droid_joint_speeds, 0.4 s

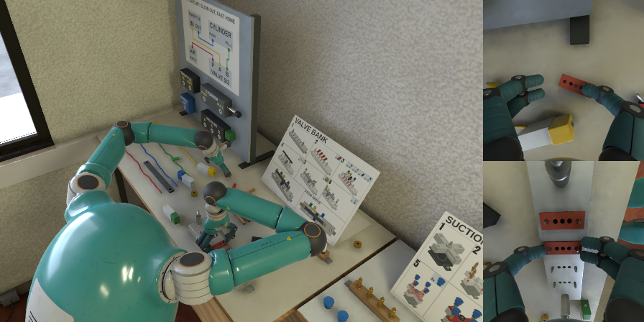R joints 105 57 -60 140 -83 97 121, 318 -98 33, 2 -1 -100, -97 24 -2, 48, tips 0 -34 131, 12 31 130, -12 31 130. L joints 105 62 -73 97 -115 75 -47, 653 181 16, 49 4 -87, -29 -93 -21, 53, tips 0 35 132, 12 -35 134, -12 -35 134. Torso joints 377. Base. Camera -302 -701 1048, 61 50 -61, 64 -77 1

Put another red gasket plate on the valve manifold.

[0.00, 0.00, 0.00, 0.00, 0.00, 0.00, 0.00, 0.74, 0.000, 0.000, 0.000, 0.000, 0.000, 0.000, 0.000, 0.000, 0.000, 0.01, 0.02, 0.01, 0.06, 0.00, 0.03, 0.03, 0.56, 0.000, 0.003, 0.000, 0.000, 0.000, 0.000, 0.000, 0.000, 0.000, 0.000, 0.000, 0.000, 0.000]
